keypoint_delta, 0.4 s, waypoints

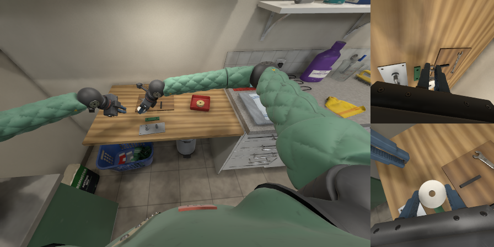R -266 532 567, -60 79 13, 22 0 98, 56. L -365 516 534, 22 84 50, -10 -49 87, 12. Base. Camera 627, 0 77 64, 100 0 0

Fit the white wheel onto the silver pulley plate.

R526511407501500520505500499 L500500500501506489499494510
